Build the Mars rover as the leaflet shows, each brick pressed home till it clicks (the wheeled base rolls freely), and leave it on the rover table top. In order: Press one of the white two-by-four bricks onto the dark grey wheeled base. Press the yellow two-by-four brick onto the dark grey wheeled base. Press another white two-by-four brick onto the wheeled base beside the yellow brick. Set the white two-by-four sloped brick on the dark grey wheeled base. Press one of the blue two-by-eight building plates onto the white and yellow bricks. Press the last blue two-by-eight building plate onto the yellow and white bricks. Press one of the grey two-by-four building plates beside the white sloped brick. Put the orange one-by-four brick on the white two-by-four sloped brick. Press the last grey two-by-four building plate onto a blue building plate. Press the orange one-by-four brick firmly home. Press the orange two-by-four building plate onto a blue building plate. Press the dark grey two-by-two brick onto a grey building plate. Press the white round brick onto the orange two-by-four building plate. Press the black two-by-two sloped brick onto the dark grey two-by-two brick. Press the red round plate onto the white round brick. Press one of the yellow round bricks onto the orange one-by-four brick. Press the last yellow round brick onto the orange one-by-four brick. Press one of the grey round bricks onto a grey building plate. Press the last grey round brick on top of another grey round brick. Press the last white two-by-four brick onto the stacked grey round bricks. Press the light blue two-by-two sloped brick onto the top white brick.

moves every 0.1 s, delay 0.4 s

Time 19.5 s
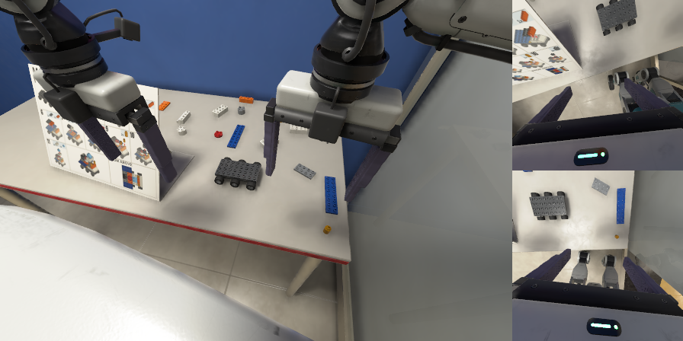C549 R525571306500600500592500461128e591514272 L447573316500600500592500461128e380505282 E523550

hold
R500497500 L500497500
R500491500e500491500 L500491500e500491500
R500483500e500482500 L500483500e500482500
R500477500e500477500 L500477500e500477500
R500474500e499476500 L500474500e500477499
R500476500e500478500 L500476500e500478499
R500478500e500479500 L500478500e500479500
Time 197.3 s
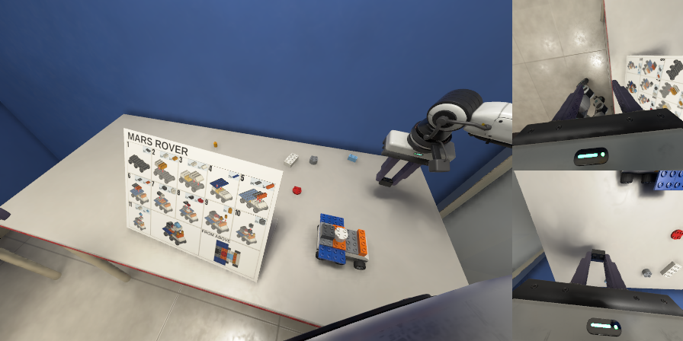C547 R598615349507598520405500532030e634537274 L404567282500600500525500597070e369524220 E485547

R465501474499467500500
R464501474499467500500
R464500474499467501500
R465500474500467501500
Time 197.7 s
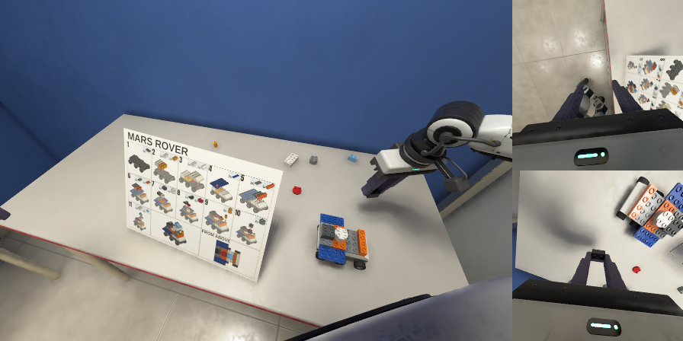C547 R582614338497598521402501481030e635537270 L404567282500600500525500597070e369524220 E485547

R465500473500467501500
R466500473499467500500e493498517 Le501500500
R469500476499470500500
R474499480500475500500
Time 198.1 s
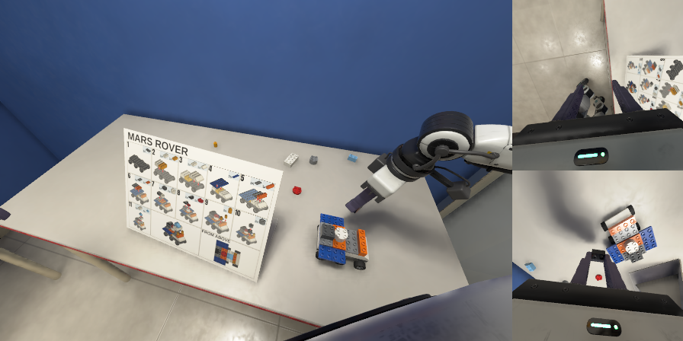C547 R567615327487598516423500436030e635537271 L404567282500600500525500597070e369524220 E485547

R485501487500485500500
hold
R500500500499499501500
hold
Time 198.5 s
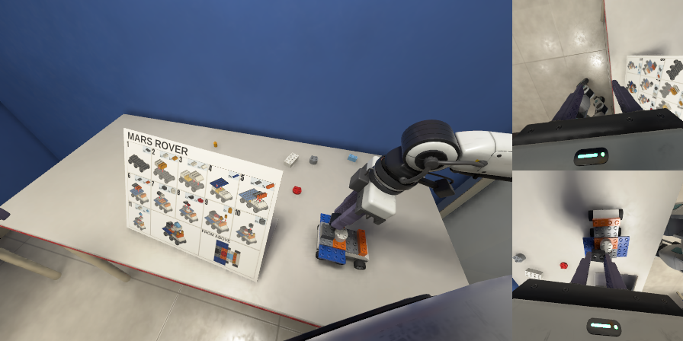C547 R552614316481598508462500407030e632537278 L404567282500600500525500597070e369524220 E485547

R500500500
hold
hold
R500503500
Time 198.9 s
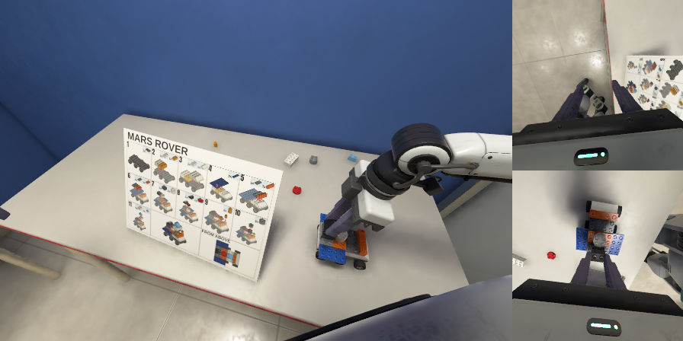C547 R548615312480598505475500403030e631537280 L404567282500600500525500597070e369524220 E485547

R501506500500501500500
R501506500
R500505500
hold
R500501500
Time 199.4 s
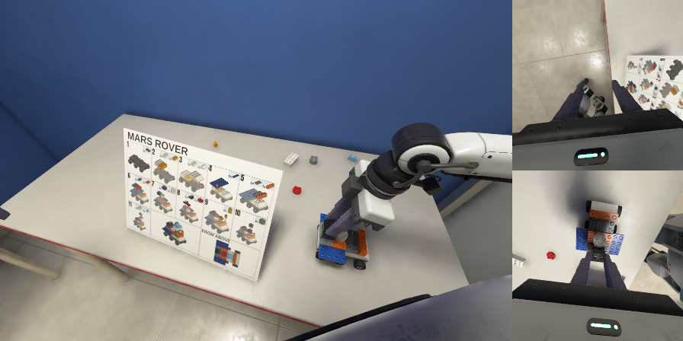C547 R549615312480598505475500403030e631537280 L404567282500600500525500597070e369524220 E485547

hold
hold
hold
R500499500
